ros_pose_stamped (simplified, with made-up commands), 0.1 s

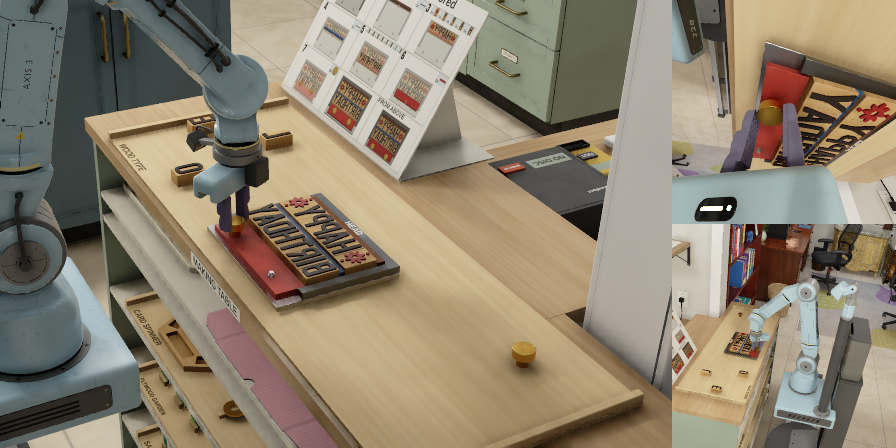R 369 -41 54, 1 -2 -100, 88 48 0, 28. Camera -199 -1320 860, 43 75 -51, 88 -48 3
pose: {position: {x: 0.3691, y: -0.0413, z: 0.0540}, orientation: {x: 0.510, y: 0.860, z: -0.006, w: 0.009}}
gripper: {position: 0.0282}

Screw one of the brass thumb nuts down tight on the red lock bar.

pose: {position: {x: 0.3716, y: -0.0473, z: 0.0540}, orientation: {x: 0.684, y: 0.729, z: -0.008, w: 0.007}}
gripper: {position: 0.0003}
